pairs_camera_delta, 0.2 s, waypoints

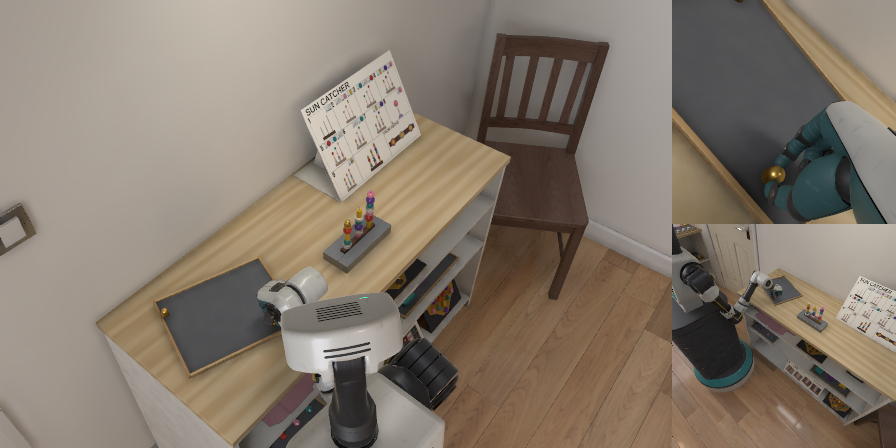R -152 231 1495, -1 70 72, -76 -47 45, 4, tips 15 33 125, 15 61 126, 6 43 74, -10 40 66, -21 39 59. Base. Camera 2063, 0 -70 -72

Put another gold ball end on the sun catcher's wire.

position x=+0 y=+0 z=+0 grip=-4 thumb thumb_x=+0 thumb_y=+3 thumb_z=-1 index index_x=+0 index_y=-3 index_z=-1 middle middle_x=+0 middle_y=+0 middle_z=+0 ring ring_x=+0 ring_y=+0 ring_z=+1 little little_x=+1 little_y=+0 little_z=-1 | base forward=+0 left=+0 turn_left=+0.0
